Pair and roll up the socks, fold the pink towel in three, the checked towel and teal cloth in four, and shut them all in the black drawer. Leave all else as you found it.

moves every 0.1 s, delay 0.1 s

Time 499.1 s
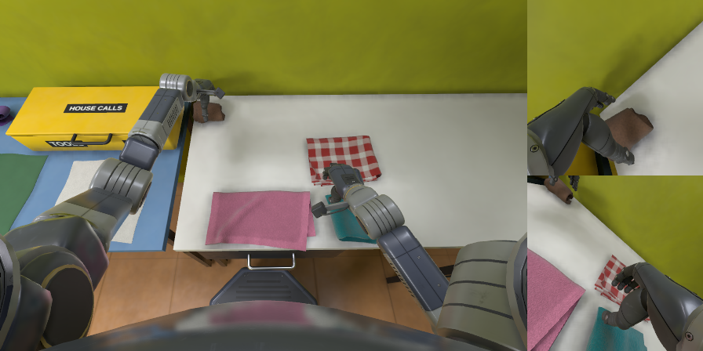C562 R547657322498598518492482598050t515514625i521579625m504579625r487580621l472582610e586618218 L452664406501600509485509401096t515512623i521398625m504394625r487393622l472396602e431607300 E500562

L500514499
L499511499
L500509499
L500506499
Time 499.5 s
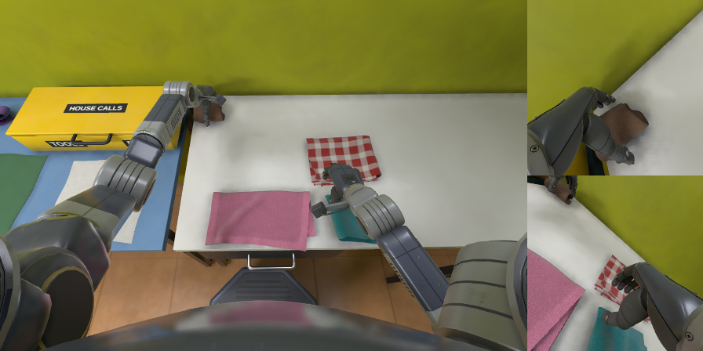C562 R547657322498598518492482598050t515514625i521579625m504579625r487580621l472582610e586618218 L452669406501600508485508402096t515512623i521398625m504394625r487393622l472396602e433606301 E500562

hold
hold
L500499498
hold
hold
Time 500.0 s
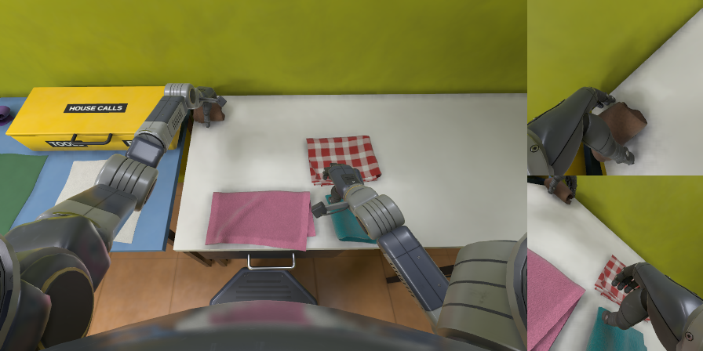C562 R547657322498598518492482598050t515514625i521579625m504579625r487580621l472582610e586618218 L452670406501600508485508402096t515512623i521397625m504394625r487393622l472396602e433607301 E500562

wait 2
Lt500494502i500501500m500502500r500502500l500502501
Lt500483502i500509500m500511500r500511500l501508504
Lt500483501i500509500m500512500r500512500l501508504
Li500508499m500512500r500511500
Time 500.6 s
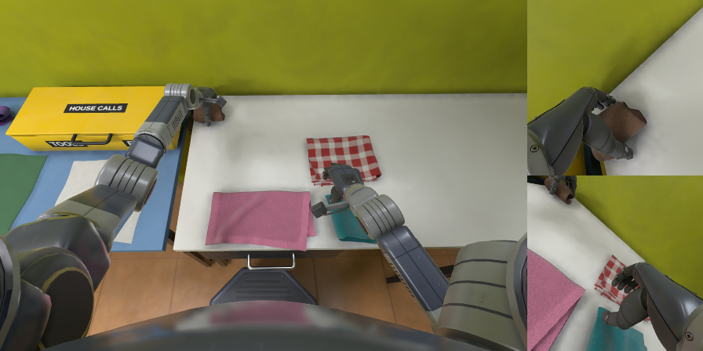C562 R547657322498598518492482598050t515514625i521579625m504579625r487580621l472582610e586618218 L452670406501600508485508402078t515498625i521406626m504403625r487403622l472402605e433607301 E500562

Lt500490499i500509499m500512500r500512500l500507503
Lt500486500i500511500m500512500r500512500l500514503
Lt500485500i500512500m500512500r500512500l500519502
Li500512500m500512500r500512500l500515501
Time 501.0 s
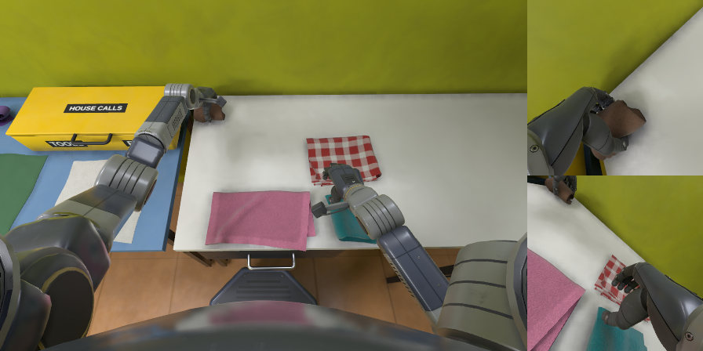C562 R547657322498598518492482598050t515514625i521579625m504579625r487580621l472582610e586618218 L452670406501600508485508402050t515483624i521419626m504418625r487418622l473418609e433607301 E500562

Lt500498500i500505500m500507500r500507500l500505500
Lt500499500i500505500m500505500r500505500l500503500
Lt501500500i500502500m500501500r500506500l500504500
Lt501492499i500505499m500502499r500506500l500505500
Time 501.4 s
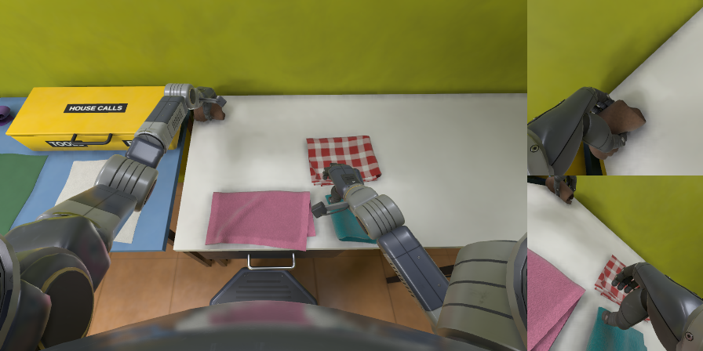C562 R547657322498598518492482598050t515514625i521579625m504579625r487580621l472582610e586618218 L452670406501600508485508402039t515480624i521426626m504426625r487427622l472426609e433607301 E500562

Lt501485497i500508498m500504499r500505500l500504500
Lt501483496i500509498m500505499r500504500l500503500
Lt501489497m500505499r500504500l500503500
Lt500497500i500503500m500503500r500504500l500503500
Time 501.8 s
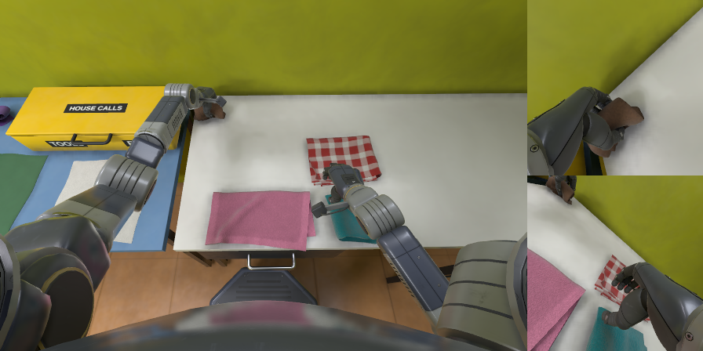C562 R547657322498598518492482598050t515514625i521579625m504579625r487580621l472582610e586618218 L452670406501600508485508402021t516467622i521433624m504430624r487432622l472430609e433607301 E500562

Lt500502501l500503500
Lt500503501i500501500r500503499
Li500501500r501503499l500502500
Lt500501500
Lt499501501i500500501
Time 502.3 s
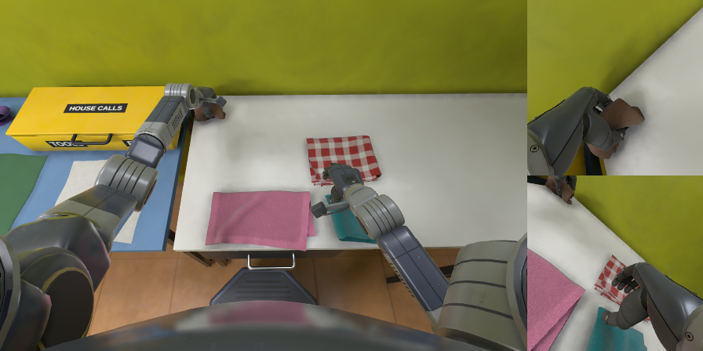C562 R547657322498598518492482598050t515514625i521579625m504579625r487580621l472582610e586618218 L452670406501600508485508402025t516472623i521433625m504431625r487435621l472434609e433607301 E500562

Lt499501501
L501499499
Li500501500r500502500l500502500
Lm500501501
hold
Lr500502500
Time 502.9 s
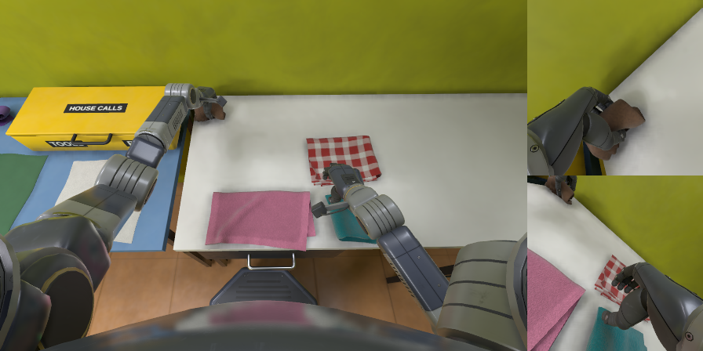C562 R547657322498598518492482598050t515514625i521579625m504579625r487580621l472582610e586618218 L452670406501600508485508402027t515475625i521433625m504432626r488437622l472436609e433606301 E500562

Li500501500m500501500
Ll501501500
hold
Lt500498500i500501500m500501500r500502500
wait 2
Li500502500m500501500l500501500
Lt500498500
Lm500502500r500502500
Lt500497499l500501500
L500496498i500502499r500503499
L500490498l500501500
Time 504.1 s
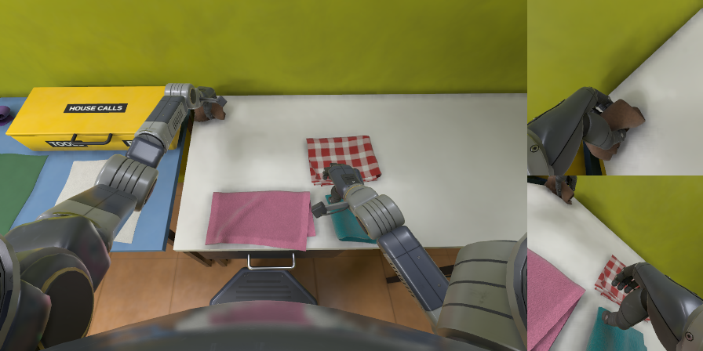C562 R547657322498598518492482598050t515514625i521579625m504579625r487580621l472582610e586618218 L452670406501600508485508402024t516474625i521434626m504434626r487439622l473438609e433607301 E500562

L500482497
L501476495i500501500
L501477491501499500500
L502480487503498500500
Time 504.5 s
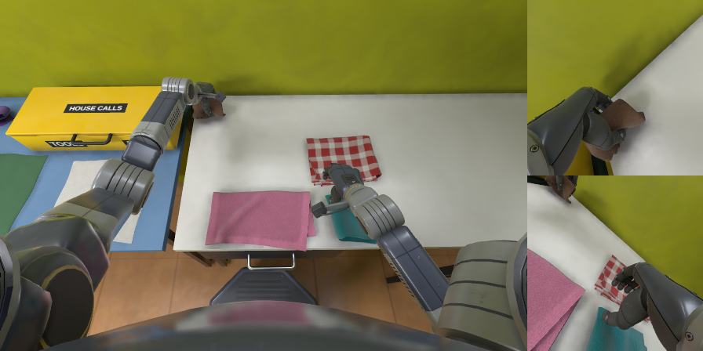C562 R547657322498598518492482598050t515514625i521579625m504579625r487580621l472582610e586618218 L452662405501600509485509402023t516473624i521435625m504435626r487440622l473439609e430609298 E500562

L502483482504498499500
L502486476504498499500
L503489473503498500500e494518475
L503492473502498500500
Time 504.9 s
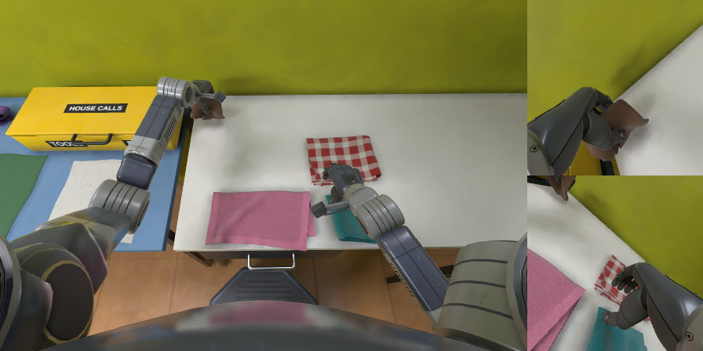C562 R547657322498598518492482598050t515514625i521579625m504579625r487580621l472582610e586618218 L453656398502599514488514402023t516473624i521435625m504435626r487440622l473439609e428615290 E500562

L503495477502499499500
L503498483
L501499490501499500500
hold
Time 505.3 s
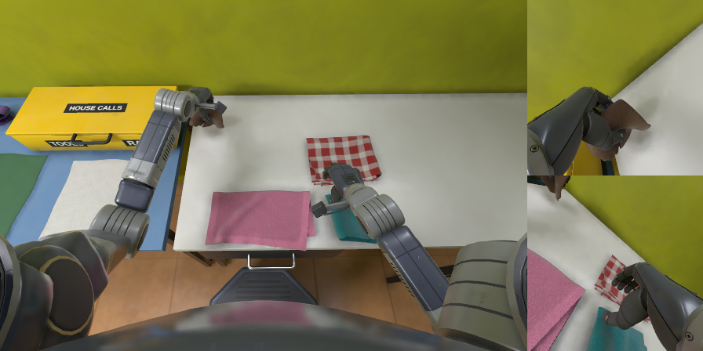C562 R547657322498598518492482598050t515514625i521579625m504579625r487580621l472582610e586618218 L455653388502598517490517402023t516473624i521435625m504435626r487440622l473439609e428622280 E500562

L500499499500500500500
hold
hold
hold
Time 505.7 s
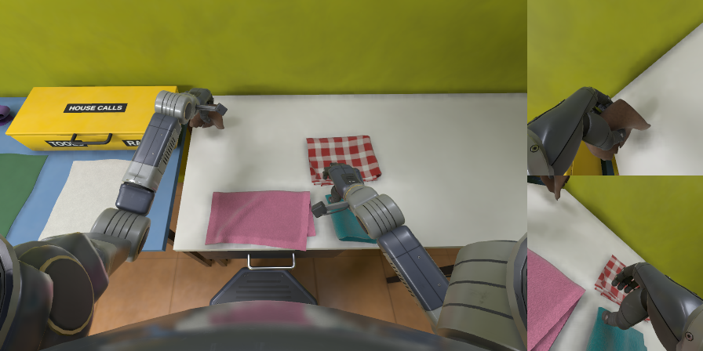C562 R547657322498598518492482598050t515514625i521579625m504579625r487580621l472582610e586618218 L455653388502598517490517402023t516473624i521435625m504435626r487440622l473439609e428622280 E500562

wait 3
B499500500
B498500500
B497500500
B495500500
B494500500
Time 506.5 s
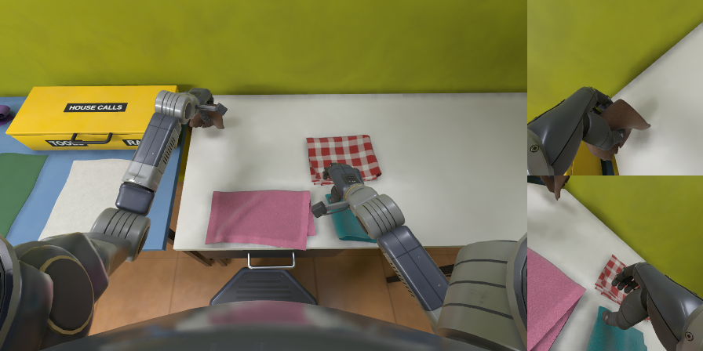C562 R547657322498598518492482598050t515514625i521579625m504579625r487580621l472582610e586618217 L455653388502598517490517402023t516473624i521435625m504435626r487440622l473439609e428622279 E500562

B493500500
B492500500
B492500500
B491500500
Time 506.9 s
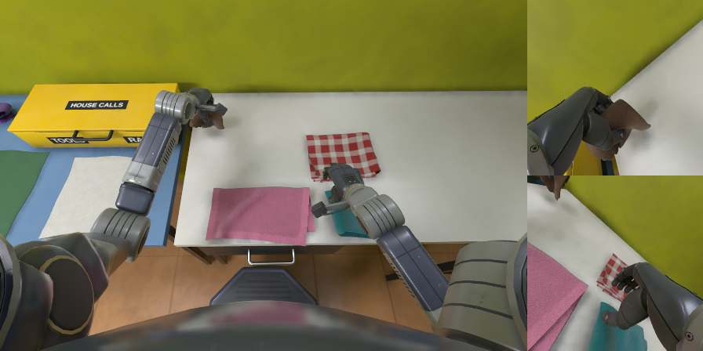C562 R547657322498598518492482598050t515514625i521579625m504579625r487580621l472582610e586618218 L455653388502598517490517402023t516473624i521435625m504435626r487440622l473439609e428622280 E500562

B490500500
B490501501
B490501501
B490500500
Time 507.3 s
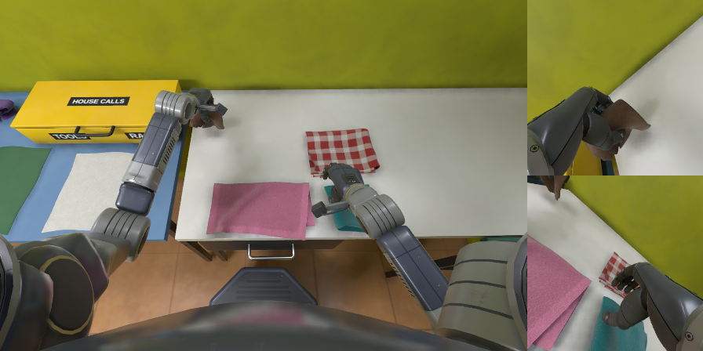C562 R547657322498598518492482598050t515514625i521579625m504579625r487580621l472582610e586618217 L454653388502598517490517402023t516473624i521435625m504435626r487440622l473439609e427622279 E500562

B489500500
B490500500
R500500499 B490500500
B491500500
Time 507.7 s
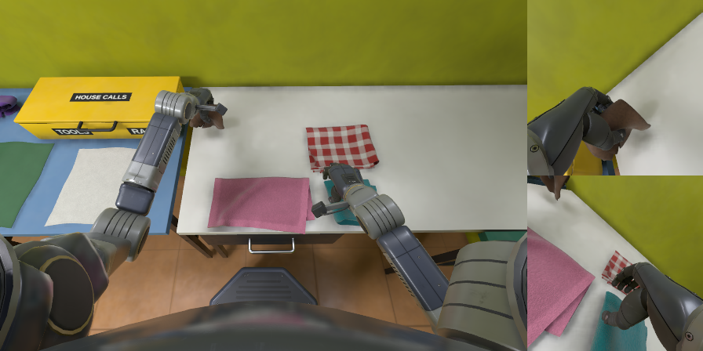C562 R547657322498598518492482598050t515514625i521579625m504579625r487580621l472582610e586618218 L455653388502598517490517402023t516473624i521435625m504435626r487440622l473439609e428622280 E500562

B491501500
B492501500
B493500500
B494500500
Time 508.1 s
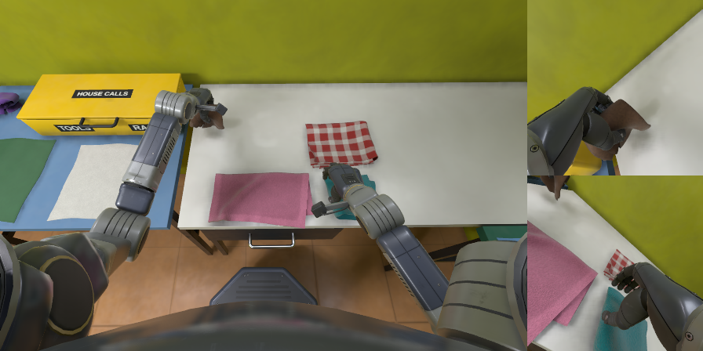C562 R547657322498598518492482598050t515514625i521579625m504579625r487580621l472582610e586618218 L455653388502598517490517402023t516473624i521435625m504435626r487440622l473439609e428622280 E500562

B495500500
B496500500
B497500500
hold
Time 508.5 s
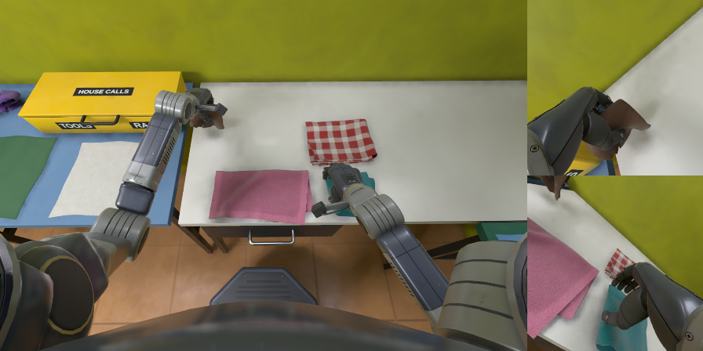C562 R547657322498598518492482598050t515514625i521579625m504579625r487580621l472582610e586618218 L455653388502598517490517402023t516473624i521435625m504435626r487440622l473439609e428622280 E500562

hold
B499500500
B497500500
B496500500
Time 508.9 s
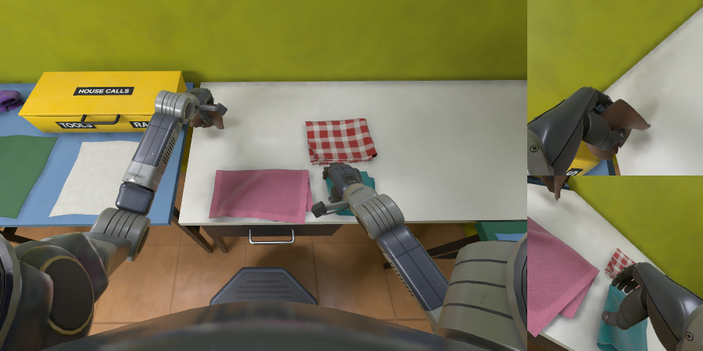C562 R547657322498598518492482598050t515514625i521579625m504579625r487580621l472582610e586618217 L455653388502598517490517402023t516473624i521435625m504435626r487440622l473439609e428622279 E500562

B495500501
B494500501
B493501500
B492501500
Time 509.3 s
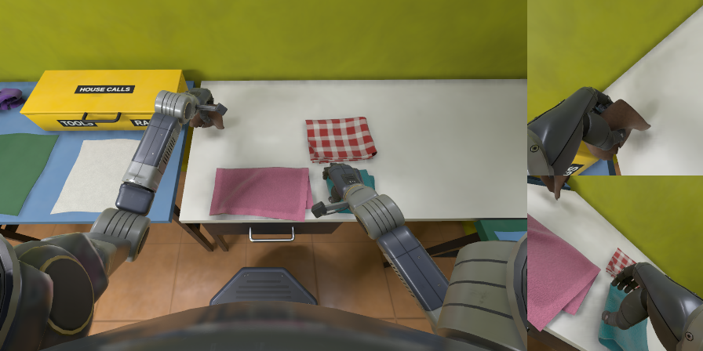C562 R547657322498598518492482598050t515514625i521579625m504579625r487580621l472582610e586618217 L455653388502598517490517402023t516473624i521435625m504435626r487440622l473439609e428622279 E500562

B491500500
B490500500
B490500500
B490500500
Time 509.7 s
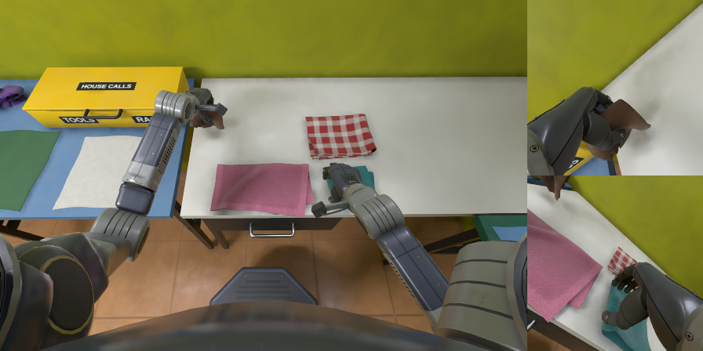C562 R547657322498598518492482598050t515514625i521579625m504579625r487580621l472582610e586618217 L455653388502598517490517402023t516473624i521435625m504435626r487440622l473439609e428622279 E500562

B490500500
B489501500
B490501500
B491500500
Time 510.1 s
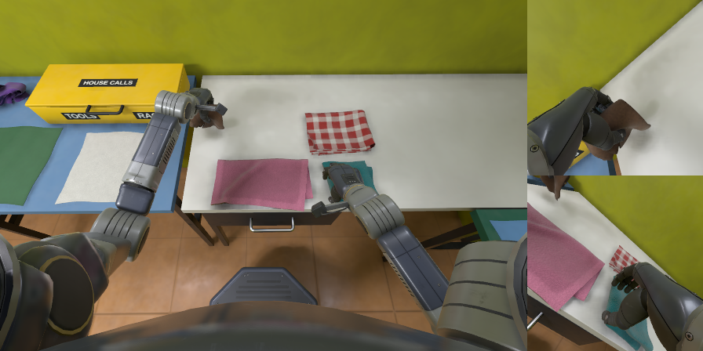C562 R547657322498598518492482598050t515514625i521579625m504579625r487580621l472582610e586618217 L454653388502598517490517402023t516473624i521435625m504435626r487440622l473439609e428622279 E500562

B491500500
B492500501
B493500501
B494500500
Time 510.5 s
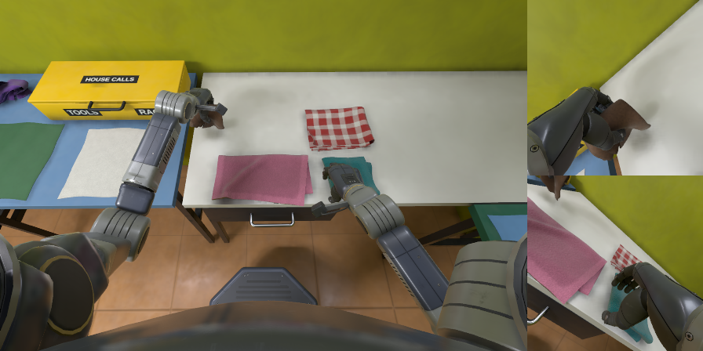C562 R547657322498598518492482598050t515514625i521579625m504579625r487580621l472582610e586618218 L455653388502598517490517402023t516473624i521435625m504435626r487440622l473439609e428622280 E500562

B495501500
B497501500
hold
B499500500
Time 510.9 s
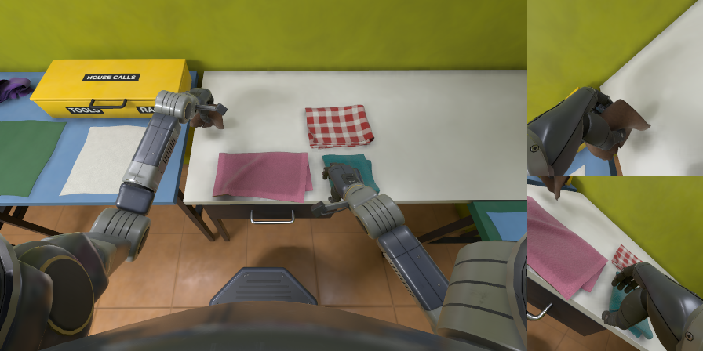C562 R547657322498598518492482598050t515514625i521579625m504579625r487580621l472582610e586618218 L455653388502598517490517402023t516473624i521435625m504435626r487440622l473439609e428622280 E500562

hold
B498500500
B496500500
B495500500
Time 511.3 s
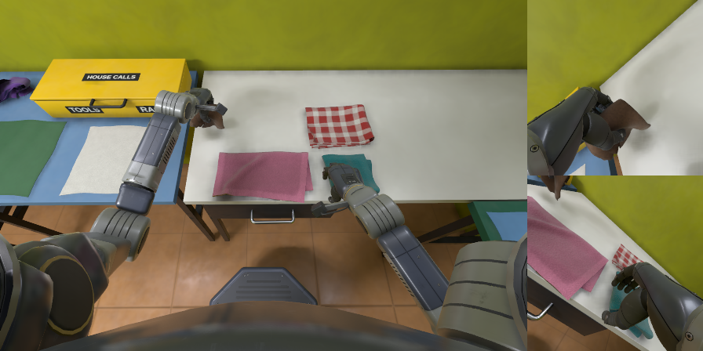C562 R547657322498598518492482598050t515514625i521579625m504579625r487580621l472582610e586618218 L455653388502598517490517402023t516473624i521435625m504435626r487440622l473439609e428622280 E500562

B494500500
B493500500
B492500500
B491500500
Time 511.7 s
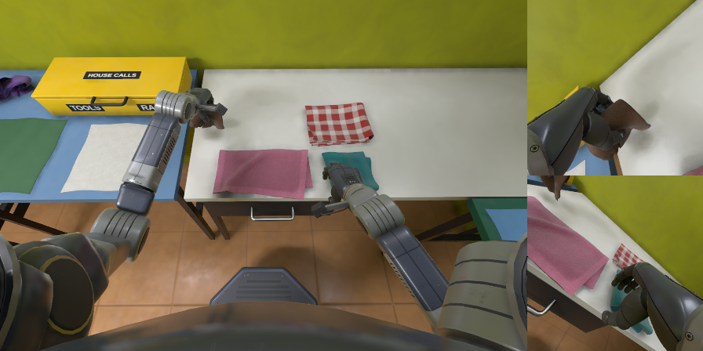C562 R547657322498598518492482598050t515514625i521579625m504579625r487580621l472582610e586618217 L455653388502598517490517402023t516473624i521435625m504435626r487440622l473439609e428622279 E500562

B491500500
B490501500
B490501500
B490500500
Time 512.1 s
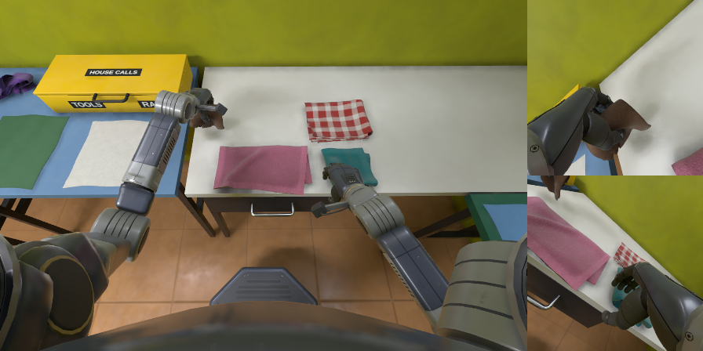C562 R547657322498598518492482598050t515514625i521579625m504579625r487580621l472582610e586618217 L454653388502598517490517402023t516473624i521435625m504435626r487440622l473439609e427622279 E500562

B490500500
B490500500
B490500501
B491500501
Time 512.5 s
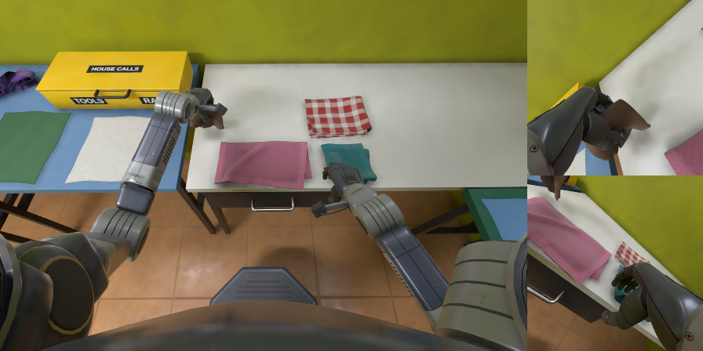C562 R547657322498598518492482598050t515514625i521579625m504579625r487580621l472582610e586618218 L455653388502598517490517402023t516473624i521435625m504435626r487440622l473439609e428622280 E500562

B492501500
B493501500
B493500500
B495500500
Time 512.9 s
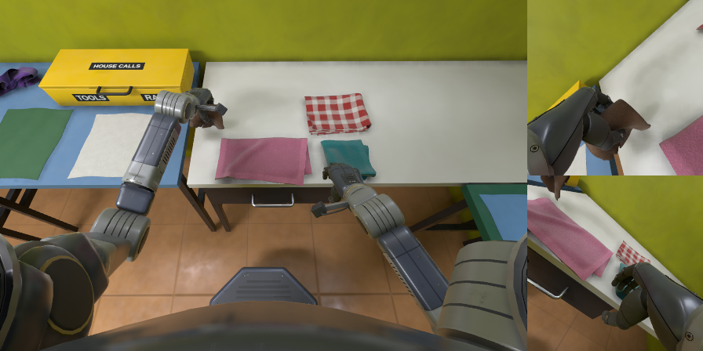C562 R547657322498598518492482598050t515514625i521579625m504579625r487580621l472582610e586618218 L455653388502598517490517402023t516473624i521435625m504435626r487440622l473439609e428622280 E500562

B496500500
hold
hold
B499500500
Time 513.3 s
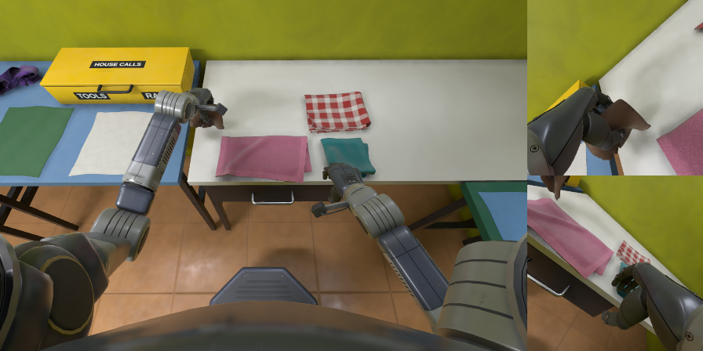C562 R547657322498598518492482598050t515514625i521579625m504579625r487580621l472582610e586618218 L455653388502598517490517402023t516473624i521435625m504435626r487440622l473439609e428622280 E500562

B498500500
B497500500
B496500500
B494500500
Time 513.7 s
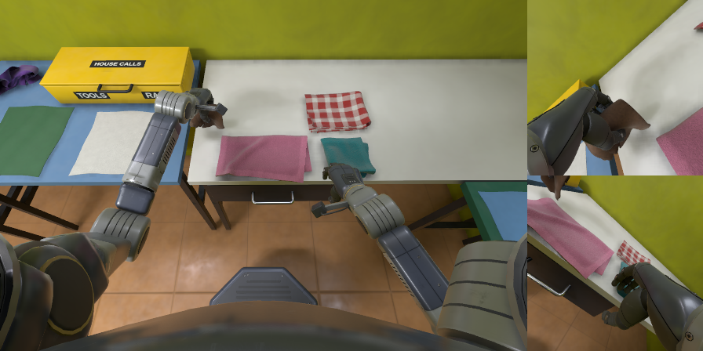C562 R547657322498598518492482598050t515514625i521579625m504579625r487580621l472582610e586618217 L455653388502598517490517402023t516473624i521435625m504435626r487440622l473439609e428622279 E500562

B493500500
B492501500
B492501500
B491500500
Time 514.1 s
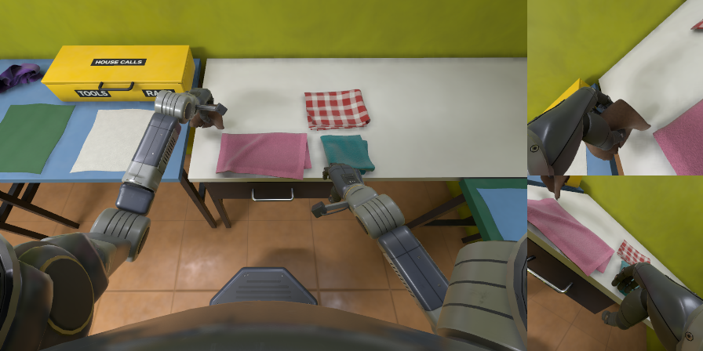C562 R547657322498598518492482598050t515514625i521579625m504579625r487580621l472582610e586618217 L454653388502598517490517402023t516473624i521435625m504435626r487440622l473439609e427622279 E500562

B490500500
B490500500
B490500500
B490500501
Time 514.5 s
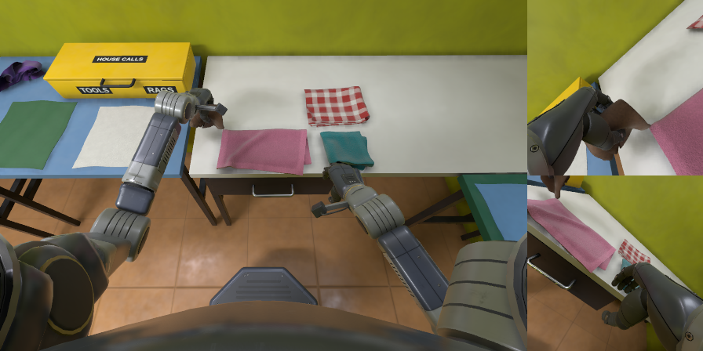C562 R547657322498598518492482598050t515514625i521579625m504579625r487580621l472582610e586618218 L455653388502598517490517402023t516473624i521435625m504435626r487440622l473439609e428622280 E500562

B490501501
B490501500
B491500500
B492500500
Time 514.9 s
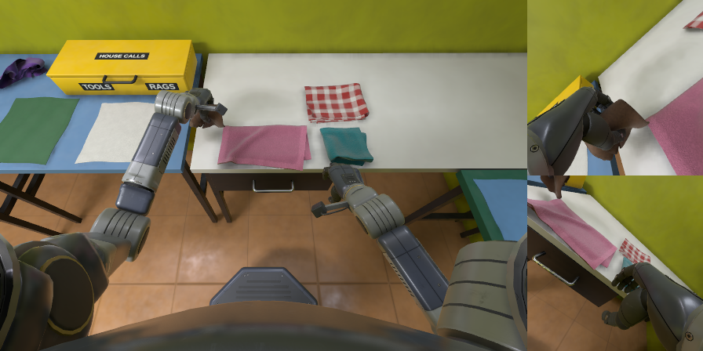C562 R547657322498598518492482598050t515514625i521579625m504579625r487580621l472582610e586618218 L455653388502598517490517402023t516473624i521435625m504435626r487440622l473439609e428622280 E500562

B492500500
B493500500
B495500500
B497501500
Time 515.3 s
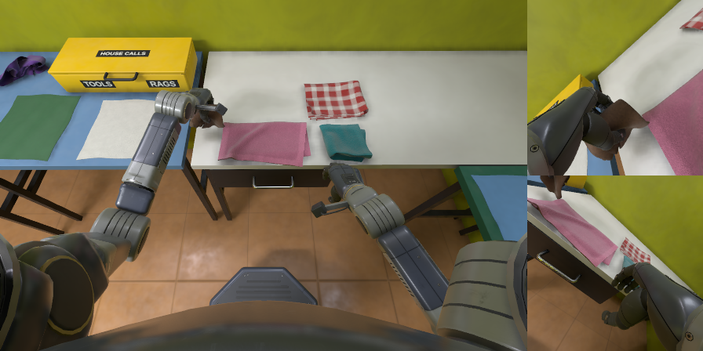C562 R547657322498598518492482598050t515514625i521579625m504579625r487580621l472582610e586618218 L455653388502598517490517402023t516473624i521435625m504435626r487440622l473439609e428622280 E500562

B498501500
hold
B498500500
B497500500
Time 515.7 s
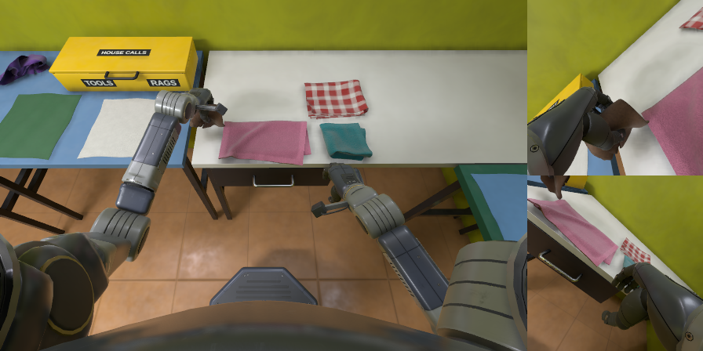C562 R547657322498598518492482598050t515514625i521579625m504579625r487580621l472582610e587618218 L455653388502598517490517402023t516473624i521435625m504435626r487440622l473439609e428622280 E500562

L500499498 B495500500
B493500500
B491500500
B490500500
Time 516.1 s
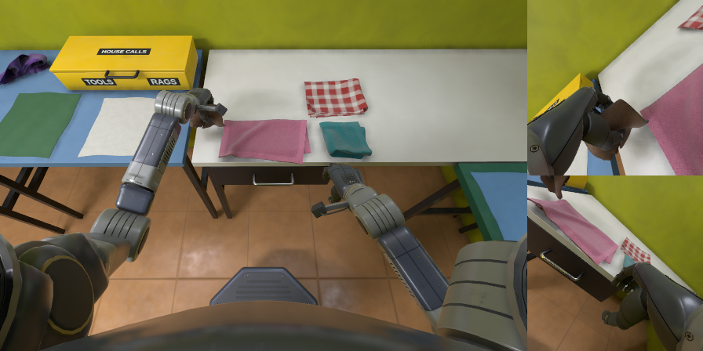C562 R547657322498598518492482598050t515514625i521579625m504579625r487580621l472582610e586618217 L454653388502598517490517402023t516473624i521435625m504435626r487440622l473439609e428622279 E500562

B491500501
B492500501
B493500500
B495500500
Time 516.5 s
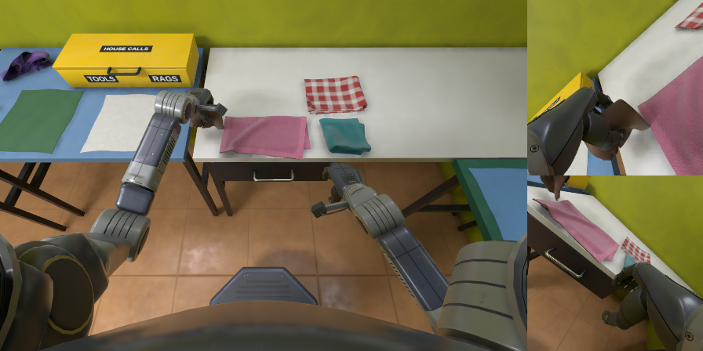C562 R547657322498598518492482598050t515514625i521579625m504579625r487580621l472582610e586618218 L454653388502598517490517402023t516473624i521435625m504435626r487440622l473439609e428622280 E500562

hold
hold
hold
hold
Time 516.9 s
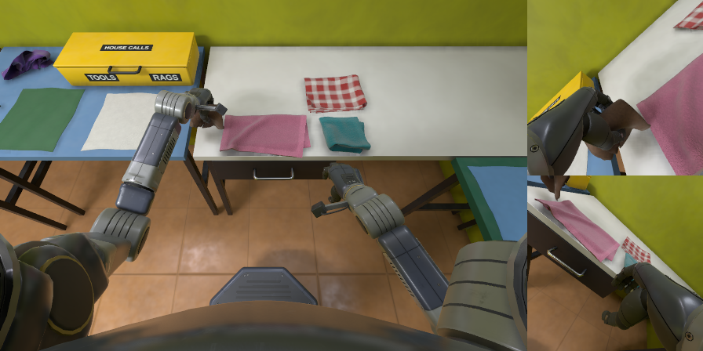C562 R547657322498598518492482598050t515514625i521579625m504579625r487580621l472582610e586618218 L454653388502598517490517402023t516473624i521435625m504435626r487440622l473439609e428622280 E500562

hold
hold
hold
hold
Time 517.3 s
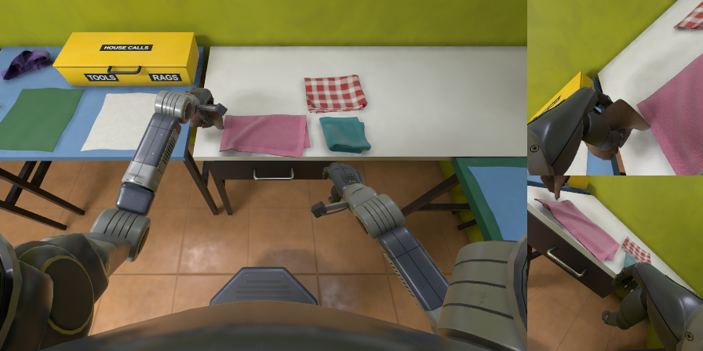C562 R547657322498598518492482598050t515514625i521579625m504579625r487580621l472582610e586618218 L455653388502598517490517402023t516473624i521435625m504435626r487440622l473439609e428622280 E500562

hold
R500501499
R500503499e500504501 L500498499e500502502
R500505499e500507501 Le499505502
R500507499e499509501 Le499507503
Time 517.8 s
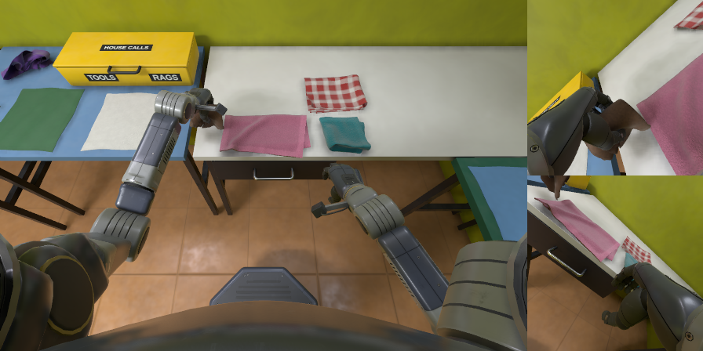C562 R547657322498598518492482598050t515514625i521579625m504579625r487580621l472582610e586618218 L455652388502598517490517402023t516473624i521435625m504435626r487440622l473439609e428622280 E500562

R500509499e499510501 Le499508503
R499511499e499512501 Le498509504
R499513499e500515501 Le498511505
R500514499e500516501 Le498512505
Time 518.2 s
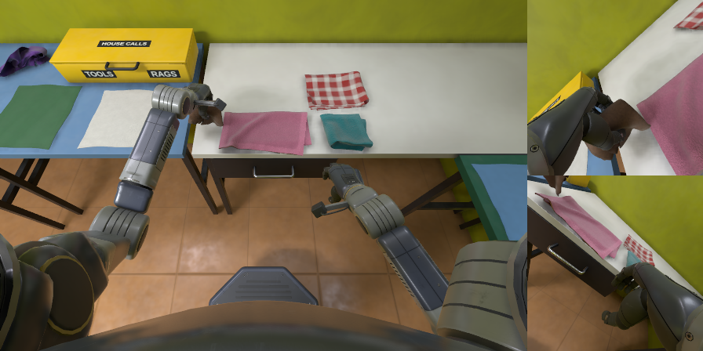C562 R547657322498598518492482598050t515514625i521579625m504579625r487580621l472582610e586619218 L455648388502598517490517402023t516473624i521435625m504435626r487440622l473439609e427621281 E500562

R500516499e500518501 Le498513506
R500518499e499519501 Le497514507
R500519499e499521501 Le497515507
R500519499e500521501 Le497515508
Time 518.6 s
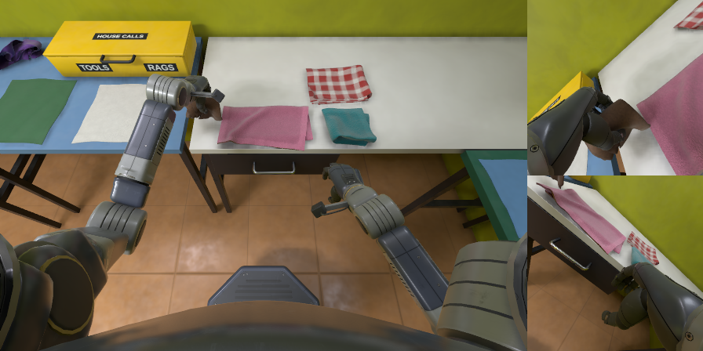C562 R547657322498598518492482598050t515514625i521579625m504579625r487580621l472582610e586619218 L455640388502598517490517402023t516473624i521435625m504435626r487440622l473439609e426620284 E500562

R500520499e500521501 Le497515508
R500521499e499521500 L500498499e498514509
R500522499e499521500 Le498513509
R500522499e499521501 Le498513509
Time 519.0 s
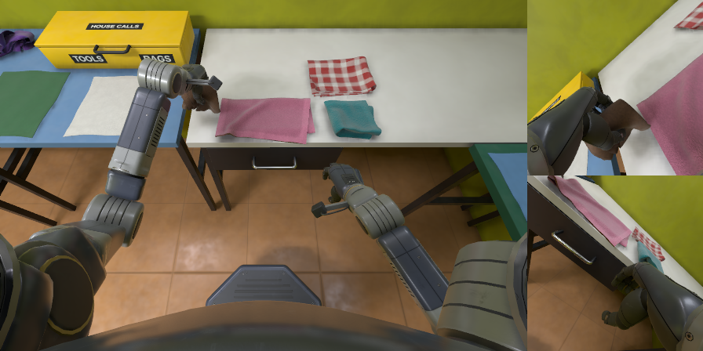C562 R547658322498598518492482598050t515514625i521579625m504579625r487580621l472582610e586619218 L454630388502598517490517402023t516473624i521435625m504435626r487440622l473439609e425617287 E500562

R500521499e500521501 Le497513509
R500521499e500521501 Le497513509
R500520499e499521501 Le498512510
R500519499e499521501 Le498512510
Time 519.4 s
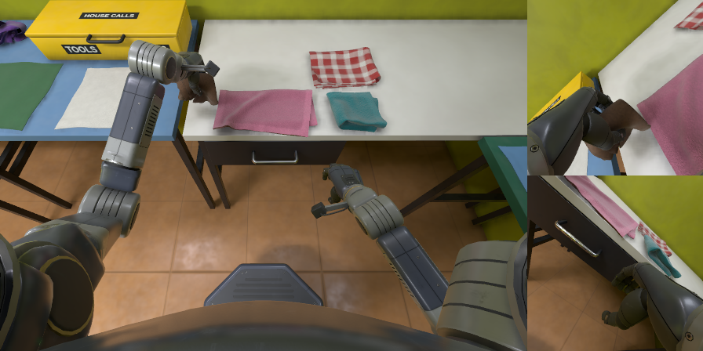C562 R547658322498598518492482598050t515514625i521579625m504579625r487580621l472582610e586618218 L454622388502598517490517402023t516473624i521435625m504435626r487440622l473439609e424614290 E500562

R499518499e500521501 Le498512510
R499517499e500521502 Le498511510
R500516500e500520501 Le498510509
R500514500e499516501 L500500499e498508507
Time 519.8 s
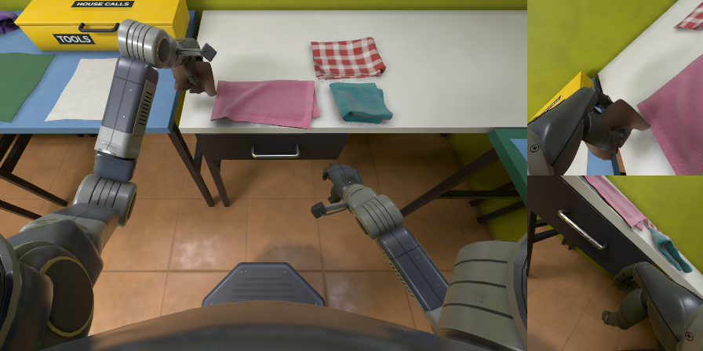C562 R547657322498598518492482598050t515514625i521579625m504579625r487580621l472582610e586618218 L455613388502598517490517402023t516473624i521435625m504435626r487440622l473439609e423610294 E500562

R500512499e499513501 Le499506506
R500510499e500511500 Le499505505
R500508499e500509501 Le500504504
R500506499e500507501
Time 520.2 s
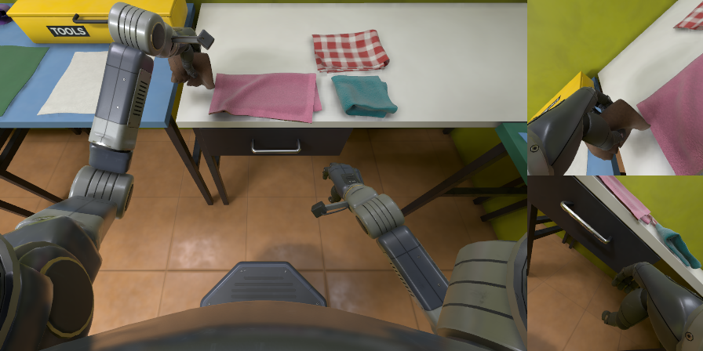C562 R547657322498598518492482598050t515514625i521579625m504579625r487580621l472582610e586618218 L455607388502598517490517402023t516473624i521435625m504435626r487440622l473439609e422607297 E500562

R500504499
hold
hold
hold
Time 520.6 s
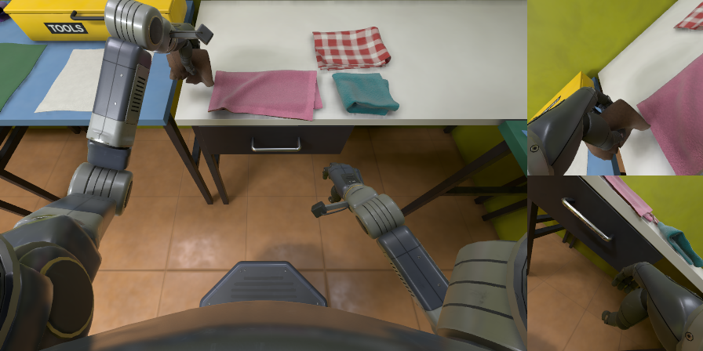C562 R547657322498598518492482598050t515514625i521579625m504579625r487580621l472582610e586618218 L455606388502598517490517402023t516473624i521435625m504435626r487440622l473439609e422606298 E500562

hold
Rt503502500i500503500
Rt527516499i501516499m500510502r500504501
Rt549538487i503538492m500533501r499516500l498507498
Rt549558470i504551479m500554491r497538496l493522492
Rt521566457i504540478m500552482r496549484l490530485
